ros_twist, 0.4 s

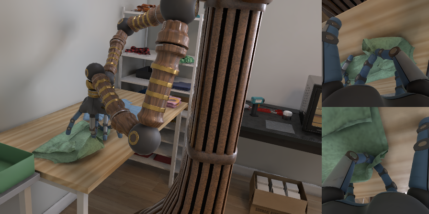R 428 -190 796, -1 0 -100, -97 -23 0, 1, tips 0 -15 172, 132 0 169, 0 5 167, -131 0 169. L 411 71 884, 0 0 -100, -14 99 0, 0, tips 0 11 178, 116 0 177, 0 -6 174, -115 0 177. Base. Camera 54 1207 1427, 6 -95 -32, -99 -9 9

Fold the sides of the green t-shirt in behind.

right_twist: {linear: {x: 0.013, y: 0.003, z: 0.000}, angular: {x: 0.00, y: 0.00, z: 0.00}}
right_gripper: {position: 0.000}
right_thumb: {thumb_x: 0.000, thumb_y: 0.023, thumb_z: -0.003}
right_index: {index_x: -0.015, index_y: 0.000, index_z: 0.007}
right_middle: {middle_x: 0.000, middle_y: -0.021, middle_z: -0.005}
right_ring: {ring_x: 0.020, ring_y: 0.000, ring_z: 0.012}
left_twist: {linear: {x: 0.000, y: -0.001, z: 0.000}, angular: {x: 0.00, y: 0.00, z: 0.00}}
left_gripper: {position: 0.000}
left_thumb: {thumb_x: 0.000, thumb_y: 0.000, thumb_z: 0.000}
left_index: {index_x: 0.000, index_y: 0.000, index_z: 0.000}
left_middle: {middle_x: 0.000, middle_y: 0.000, middle_z: 0.000}
left_ring: {ring_x: 0.000, ring_y: 0.000, ring_z: 0.000}
cmd_vel: {linear: {x: 0.000, y: 0.000}, angular: {z: 0.000}}
